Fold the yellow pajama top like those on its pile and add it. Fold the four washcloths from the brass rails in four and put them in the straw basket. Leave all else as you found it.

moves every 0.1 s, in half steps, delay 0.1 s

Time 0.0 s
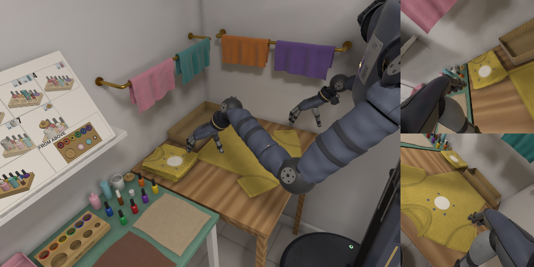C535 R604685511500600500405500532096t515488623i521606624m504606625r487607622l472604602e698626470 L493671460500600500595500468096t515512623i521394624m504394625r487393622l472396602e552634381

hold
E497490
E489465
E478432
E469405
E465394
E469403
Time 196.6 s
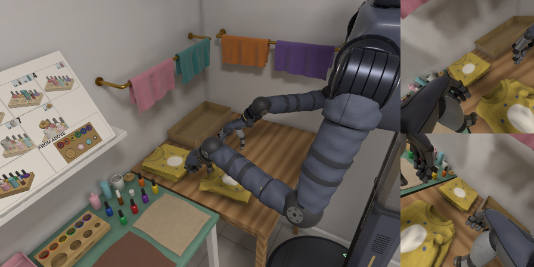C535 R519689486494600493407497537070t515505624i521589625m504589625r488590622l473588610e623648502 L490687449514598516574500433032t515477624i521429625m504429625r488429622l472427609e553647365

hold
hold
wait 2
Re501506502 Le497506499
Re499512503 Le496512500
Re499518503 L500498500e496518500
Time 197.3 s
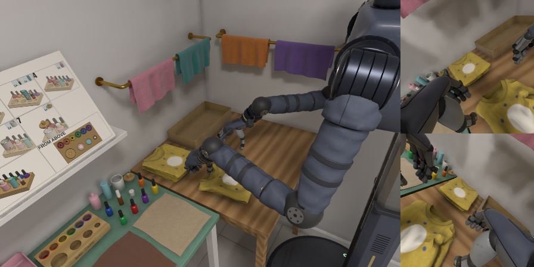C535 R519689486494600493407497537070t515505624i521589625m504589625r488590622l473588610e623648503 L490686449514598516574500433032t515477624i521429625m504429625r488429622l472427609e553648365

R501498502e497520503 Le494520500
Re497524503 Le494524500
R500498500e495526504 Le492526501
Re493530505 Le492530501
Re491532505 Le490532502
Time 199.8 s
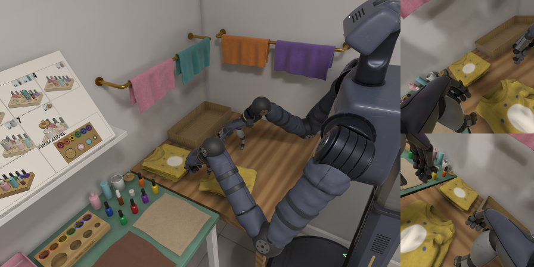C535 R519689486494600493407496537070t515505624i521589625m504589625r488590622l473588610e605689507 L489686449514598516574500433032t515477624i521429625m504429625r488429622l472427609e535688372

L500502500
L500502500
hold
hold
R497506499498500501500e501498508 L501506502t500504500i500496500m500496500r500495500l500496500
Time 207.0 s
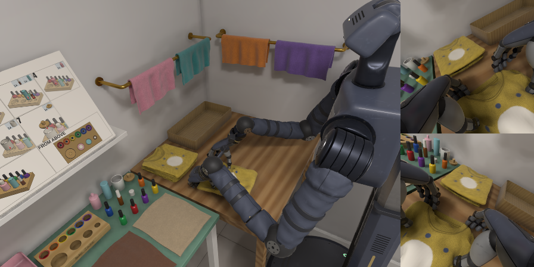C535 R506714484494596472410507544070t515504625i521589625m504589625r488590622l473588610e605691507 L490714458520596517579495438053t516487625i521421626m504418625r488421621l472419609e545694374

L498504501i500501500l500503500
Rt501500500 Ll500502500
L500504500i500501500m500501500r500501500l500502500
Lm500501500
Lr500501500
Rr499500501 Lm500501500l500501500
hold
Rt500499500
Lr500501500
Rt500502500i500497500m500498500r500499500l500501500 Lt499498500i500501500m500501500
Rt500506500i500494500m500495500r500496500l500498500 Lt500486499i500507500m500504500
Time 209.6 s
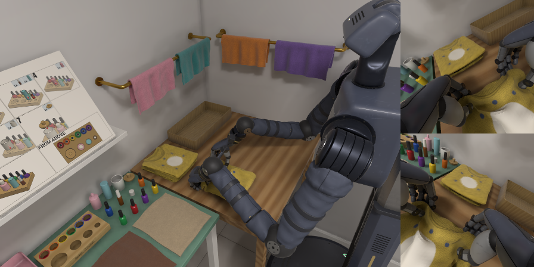C535 R506714484494596472410507544028t515521625i521565626m504564626r488570622l472570609e605691507 L490715458520596518579495438002t517457620i524440626m503440625r487447622l473445609e545694374

Rt500506500i500494500m500494500r500495500l500495500 Lm502514494r500502500
Rt500506500i500494500m500494500r500495500l500495500 Lt504470483i498528488m502514494r500502500l500502500
Rt500506500i499493500m500494500r500495500l500495500 Lt504469482m502515493r500503500
Rt499507499i499493499m500494499r500495500l500495500
Rt499507499i500492499m500493499r500495500l500495500 Li497528487l500501500
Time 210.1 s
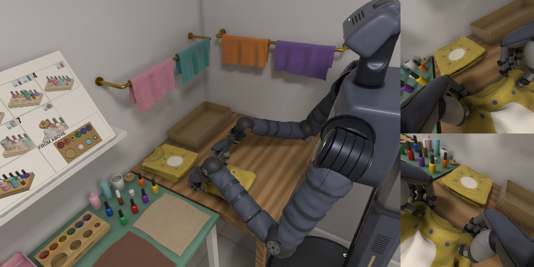C535 R506714484494596472410507544016t516527625i521559626m504556626r488563622l472563609e605691507 L490715458520596518579495438001t517457621i522440627m504441626r487449622l472448609e545694374

Rt499508499i500492499m500494499r500495500l501495500 Lt504468482
Rt500503499i500493499m500494499r500495500l501495500 Lm500515493
Rt500506499i500492498m500496499r500494500l500494500
Rt502524493i499487495m500493497r500490500l500493500 Li496529487m500516493r500501499l500501500
Rt504539484i497480491m501490494
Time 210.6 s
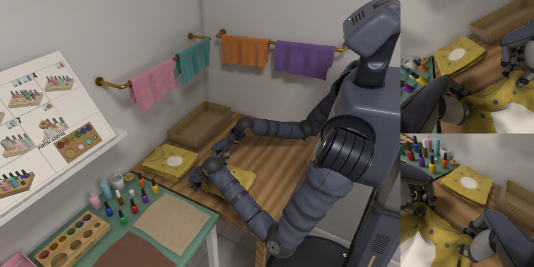C535 R506714484494596472410507544009t515527625i522552626m504550626r488553622l472553609e605691507 L490715458520596518579495438001t517457621i523440627m504441626r487450622l472449609e545694374

Rt506547476i496476487m501487492 Lt503467481r500501500
Ri496475487m501486492 Lm501516493r500502500l500501500
Rt505545476 Li497530486
Rt505545476i496474487m500485492 Lm502516492
Lt504466480m503516492l500501500
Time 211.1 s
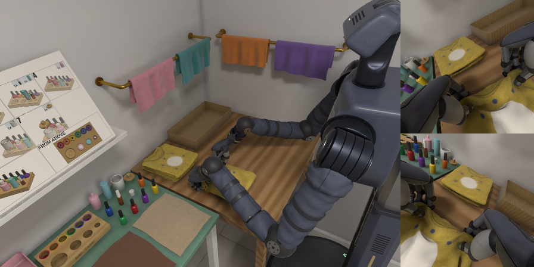C535 R506714484494596472410507544004t516532625i521552626m504550626r488547622l472549609e605691507 L490715458520596518579495438001t517457622i522441627m502443627r487452622l472450609e545694374

Rt505545476i496473486m501484491
R500504500
hold
hold
hold
R498506501 L500506500
hold
hold
hold
R500506500
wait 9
Rt505546476
hold
hold
R500504500i496473486 L500504500
R500500500 L500500500
R499492503 L500492500
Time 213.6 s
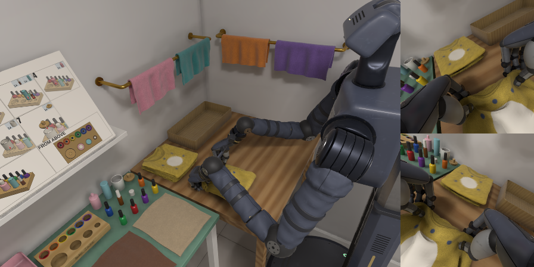C535 R506714484494596472410507544004t516532625i522551626m505550627r488547622l472549609e606691507 L490714458520596518578495438001t517457622i521441627m503442627r487452622l472451609e545694374

R499486503m501484491 L500486500
R498480501 L499482503t504468482i498529487
R500478500 L499478503t502475488i498525490m501513494
R498476501 L498476501t501482493i499520493m501511496
R498478501 L498478501t501485495i498519494
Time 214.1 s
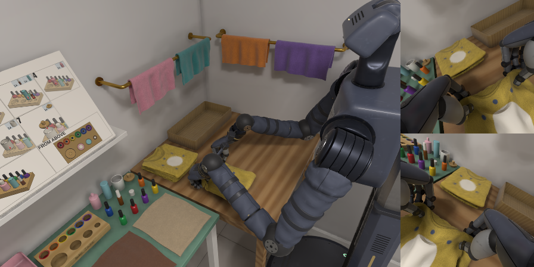C535 R506710484494596472410507544004t516532625i521552626m503550627r488547622l472549609e604690507 L490711458520596517579495438001t516458622i522441627m503443627r487452622l472451609e543694375

R498478501e490492512 L500478500t501484494
R500478500e490488519 L500478500t500482493
R500478500e491486521 L498478501i499518493
R498480501e492486518 L498482501
R498486501e494492513 L500486500
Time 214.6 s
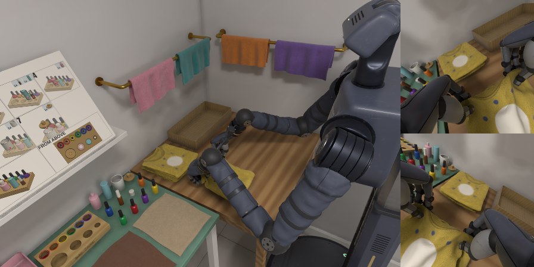C535 R505704484494596472410507544004t516532625i521552626m503550627r488547622l472549609e602688511 L489705458520596517579495438002t516460624i522443627m503444627r487452622l472451609e541692376

R500490500 L500490500m501510495
hold
R500498500
hold
hold
R500492500501500502500 L500492500
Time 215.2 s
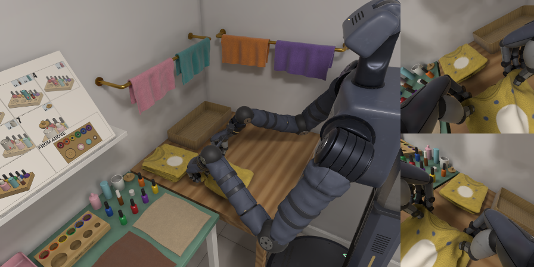C535 R505702484494596472410507544004t516532625i521552626m503550627r488547622l472549609e600687512 L489703458520596517579495438001t517461624i524444627m503445627r487452622l472451609e540692377

R500484500501500504500 L500484500501500502500
R500474500504498505500 L497474499502502506500
R498468501504498505500 L497468497504502505500
R496464500505498507500 L495462498504502505500
R494460500505496507500 L491460499505502507500
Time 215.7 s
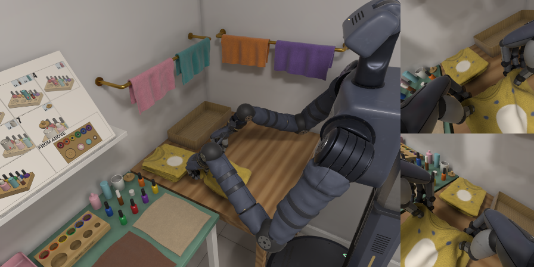C535 R505697484491596474410503543003t516532625i521552626m503550627r488547622l472549609e599686513 L489698458518597519578498438001t517461624i524444627m503445627r487452622l472451609e539691377

R494460500505496507500 L489460500503502507500
R492458501503498507500 L489460500503502507500
R490460502505498509500 L490460502505502507500
R491462504505496509500 L490460502505502507500
R491462504505496507500 L487462501505502507500
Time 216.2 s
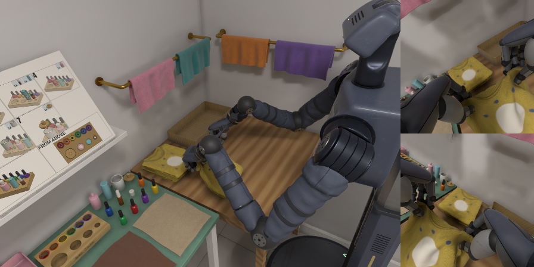C535 R503687485486596477409496541003t516532625i521552626m503550627r488547622l472549609e596683514 L486688458512597521577504436001t517461624i524444627m503445627r487452622l472451609e534689378

R491462504505498507500 L485462501505502507500
R488464502505498509500 L486464503505502507500
R484464504505498509500 L484464504505502507500
R483464506504498509500 L482464504505500509500
R482464509504498509500 L481466505507500508500
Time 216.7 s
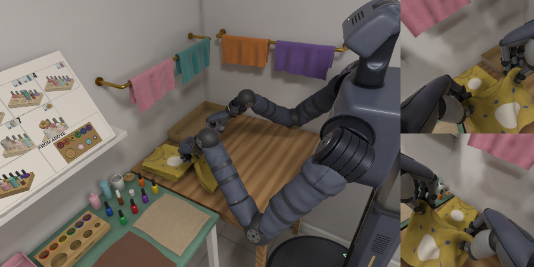C535 R500678486479596482408487538003t516533625i521552626m503550627r488547622l472549609e591680515 L482678459507596525575512435001t517461624i524444627m503445627r487452622l472451609e530686380

R480466510505498507500 L477466507507502508500
R478466508505498507500 L475468507505502507500
R476468509505498509500 L473468508505502507500
R475470512505498509500 L474468510505502507500
R475470514505498507500 L476470509505500509500
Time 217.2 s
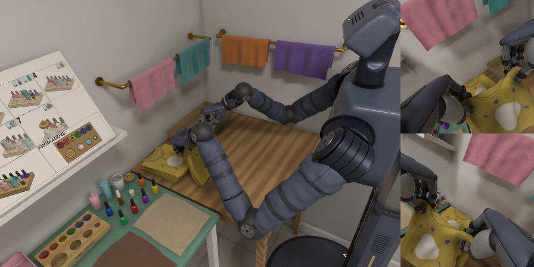C535 R493668488472595486409478535003t516533625i521552626m503550627r488547622l472549609e586676517 L475668461500595531573521435001t517461624i524444627m503445627r487452622l472451609e525683382

R478474510505498507500e487480511 L478474508505500507500
R484480508502498506500e491482516 L481480507504502505500
R488486507502500506500e496484517 L487486505503502503500
R493494505 L493494503
hold
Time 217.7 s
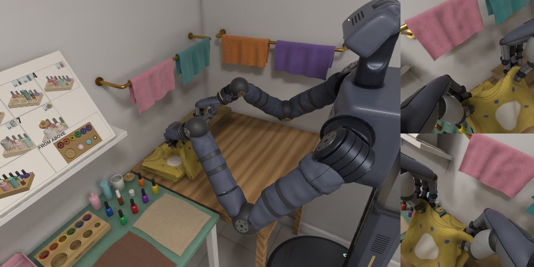C535 R488662491467594488410472533003t516533625i521552626m503550627r488547622l472549609e583671520 L470662464496594534571527435001t517461624i524444627m503445627r487452622l472451609e521679384

hold
hold
hold
hold
hold
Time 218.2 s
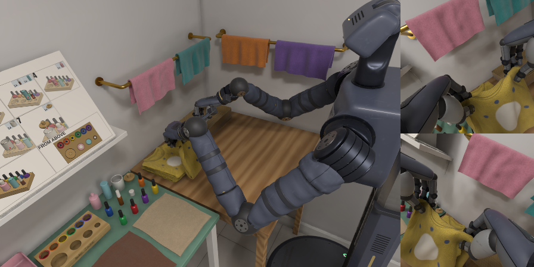C535 R487662491466594489410472533003t516533625i521552626m503550627r488547622l472549609e583671520 L469662464496594534571527435001t517461624i524444627m503445627r487452622l472451609e521679384

hold
hold
hold
hold
hold
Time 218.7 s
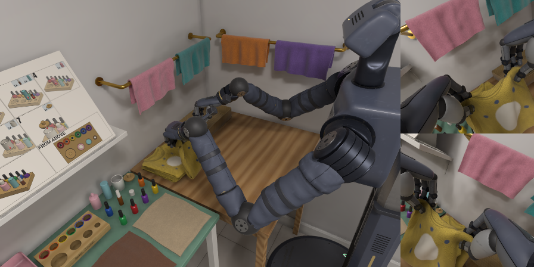C535 R487662491466593489410472533003t516533625i521552626m503550627r488547622l472549609e583671520 L469662464496594534571527435001t517461624i524444627m503445627r487452622l472451609e521679384

R494498502 L494498502501500502500
R488498507 L487498505
R480500510500498500500 L480500510501498502500
R475502514501498502500 L475502512
R471502515 L471500513
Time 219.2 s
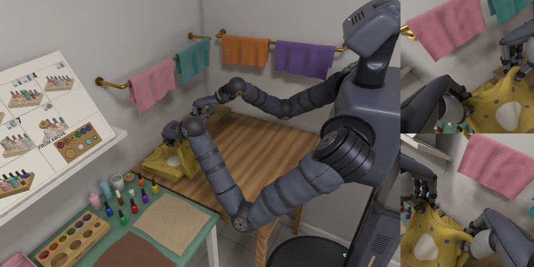C535 R485662492467594488410472533003t516533625i521552626m503550627r488547622l472549609e582670520 L467662465495594535571528436001t517461624i524444627m503445627r487452622l472451609e521679385

R470504516501500502500 L471498513503500501500
R470504516e492482512 L471500515
R471506515501500502500e496474523 L471500513503498503500
R474506516501500504500e496480517 L473500514
R476508516 L477502513
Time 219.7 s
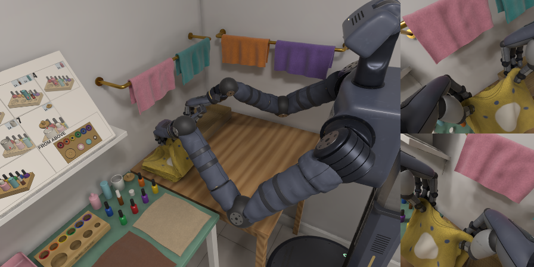C535 R476663496465593489410470532003t516533625i521552626m503550627r488547622l472549609e580666522 L459662469494593536571530436001t517461624i524444627m503445627r487452622l472451609e518676388

R479508512501498502500 L477502513501498502500
R479510512501498504500 L478504510501498504500
R481516512 L480512510503500503500
R485524510500500504500 L483522511503500503500
R485526510 L485530510
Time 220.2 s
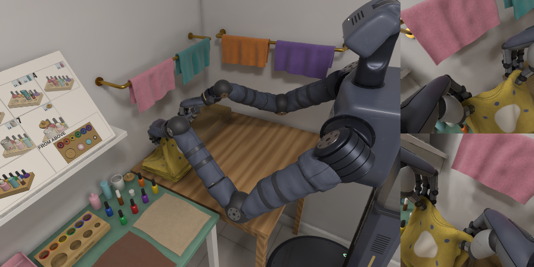C535 R470666500463592489410468531003t516533625i521552626m503550627r488547622l472549609e579665522 L453664472492592537571532437001t517461624i524444627m503445627r487452622l472451609e517674391

R485528512501500504500 L485532510501500504500
R483526511 L485530510503500503500
R483526511501500504500 L483528511
R483522513 L483524511503500501500e497498499
R483522513501502502500 L482522513e490492491
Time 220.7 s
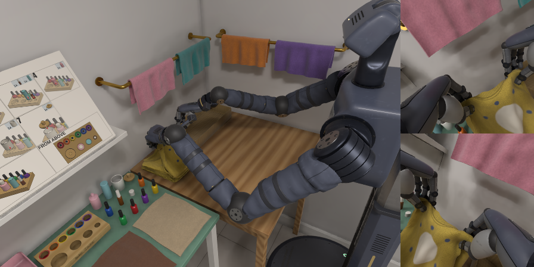C535 R466672502461592490411466530003t516533625i521552626m503550627r488547622l472549609e579667520 L449671475490592539571534438001t517461624i524444627m503445627r487452622l472451609e519675391

R482522513 L481524512501500504500e491492493
R481522512501500502500 L481524512t501479491i496518493m502510495
R481522512 L481524512t501480492i496517494
R482522513501500502500 L481522512
R482522513501500504500 L481522512501498502500
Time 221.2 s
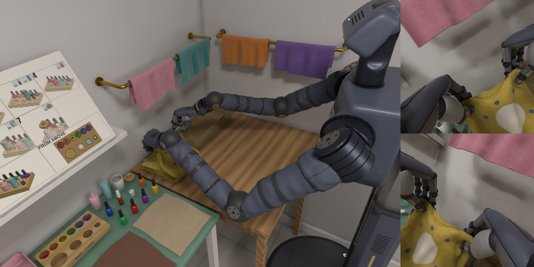C535 R461678505460591490412464530003t516533625i521552626m503550627r488547622l472549609e578666519 L444678478489591540570536438001t517460624i524444627m503445627r487452622l472451609e517674391

R482522513 L482524513
R482522513 L483526513503500501500e493492503
R482522513 L481524512e487488494
R483522511501500502500 L479524508501500502500t501478491i497518493e489488500
R483522513 L482524509501500502500t501479492e495490508
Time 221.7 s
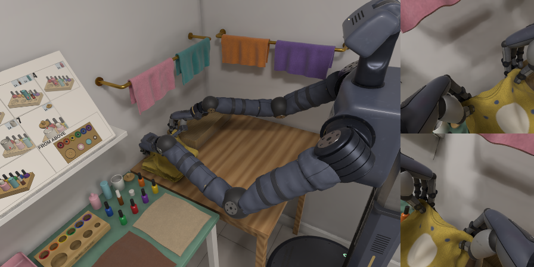C535 R456684509458590491412463530003t516533625i521552626m503550627r488547622l472549609e575666517 L439684482488591541570537439001t517461624i523444627m504445627r487452622l472451609e515671393

R482524515501502502500 L483526513t501480492i498517493
R482526513 L483524513
R483526511501500502500 L483526511501498502500
R483524513 L482526509
R483524513 L483526511501500502500
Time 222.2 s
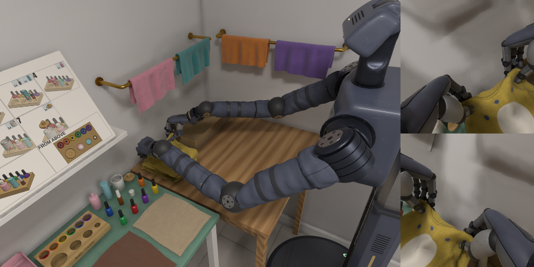C535 R450692512457590491413461530003t516533625i521552626m503550627r488547622l472549609e572664514 L433692485487590541570538439001t517461624i524444627m504445627r487452622l472451609e514669397

R483524513501500502500 L483524511
R485524512 L485528510
R485524512 L485526510
R486522508 L486526509
R488522509 L488522507
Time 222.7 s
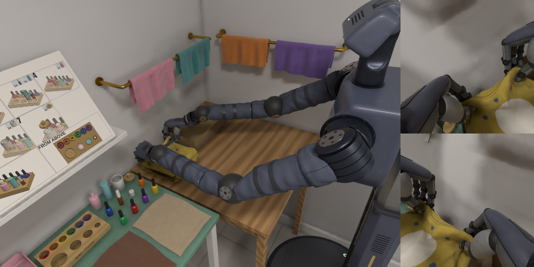C535 R446698515456590491413461530003t516533625i521552626m503550627r488547622l472549609e568661511 L429698488487590541569538439001t517461624i524444627m504445627r487452622l472451609e513665402

R490516508 L491518505
R494512507 L493512505
L496508501
L498506501
Lt501476490i496519493m501511495
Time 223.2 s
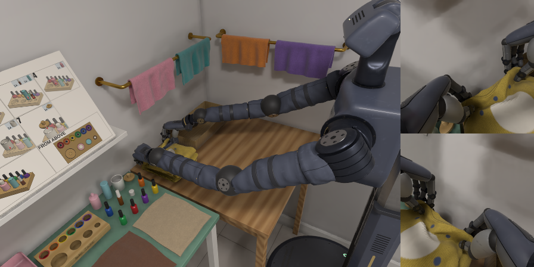C535 R444702517456590491413461530003t516534625i521553626m503550627r488547622l472549609e565658508 L427702489486590542569539439001t517461624i524444627m504445627r487452622l472451609e512661406

Lt502472487i496521491m501512494
L500504500500500500500t503468484i496524490m501514493
Lt504465481i497526488m500515492
Lt505462478i499529487m500516492
Lt505460476i497530485
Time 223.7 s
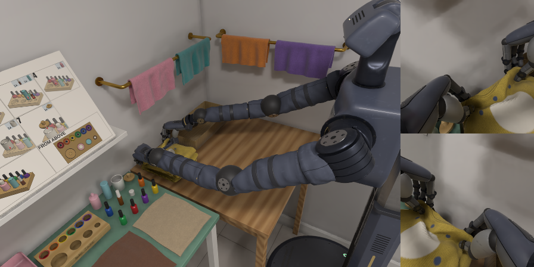C535 R444702517456590491413461530003t516534625i521553626m503550627r488547622l472549609e565658508 L427703489486590542569539439001t516460624i520444627m505445627r487452622l472451609e512661406

hold
L500504500500500500500
R497502503501500502500 L498502501
L496502501503500501500
R495500504501500504500 L496502501503500503500
R495500504502500506500 L494504502503500503500
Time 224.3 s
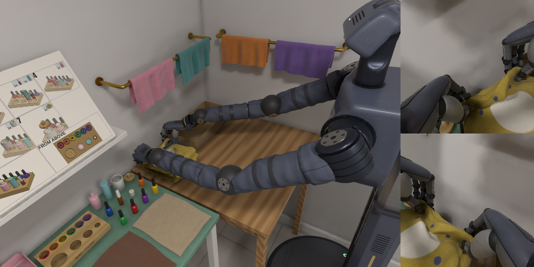C535 R444702517456589491413460530003t516534625i521553626m503550627r488547622l472549609e565658508 L426702489486589543569540440000t517459624i522444627m501447626r487452622l472451609e512661407

R496500506503500507500 L493502503504500505500
R496500506502500506500 L493500503504500505500
R494498507502502506500 L494502502504500505500
R493498505502500506500 L494500502504500505500
R497500503502500506500 L494500502
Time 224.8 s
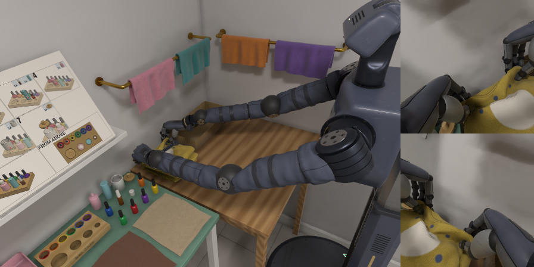C535 R442701518451587493416455529003t516534625i521553626m503550627r488547622l472549609e565658508 L425703490482587546567545441000t517459624i522444627m501447626r487452622l472451609e512661408

R498498505 L496500501501500504500
hold
hold
L497500499
hold
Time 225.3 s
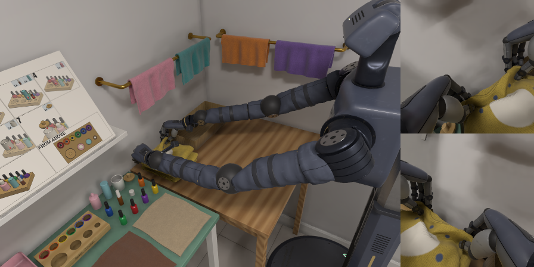C535 R442701519449586494417453529003t517534625i521553626m503550627r488547622l472549609e565658508 L424702491480586547566547442000t517459624i522444627m501447626r487452622l472451609e512661408

hold
R499500503501500502500t503538481i497477489m502489493r500503500l499503501 L498500501t503467482i497525489m504510494r500497500l499497500
R497500503t501517493i499496498m501503497r499511501l498510501 L496500501503500501500t500489494i498505497m503499497r500488501l499490501
R495498504501500504500t499496499i499512499m501513499r499523502l499516501 L495498504503500503500t498511500i499491498m501488499r500484501l499483501
R493496503502500506500t498489500i499509498m501515499r500516500l501516500 L493498505503500503500t498517501i500487499m501487499r500483500l500485500
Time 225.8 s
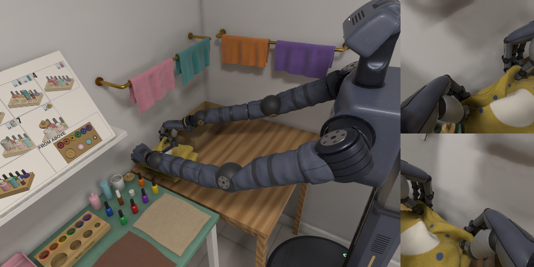C535 R441701519449586494417452529006t517535624i522557627m504555626r487554622l471556610e564658508 L423702491480586548566548442002t517459623i521441627m503444626r487445622l471444610e512660409

R491494504502500506500t498487501i499513498m501515499l501510499 L494494507504500505500t498519502i500488498m501486500l501491499
R493492503502500506500t498489500i500511498m500508499r501504498l501507499 L494492507504500505500t498514501m501493500r500494499l501493499
R494492502502500506500i500504500m500502500r500503499 L497492503504500505500t498511500i500499499m500498500
R498492501t499500500e502500506 L499492503t499508500i500502500m500501500
R499490498501500504500t500506500i500501501m499500500r500499500l500499500e504502509 L501492502t500504500i500499501
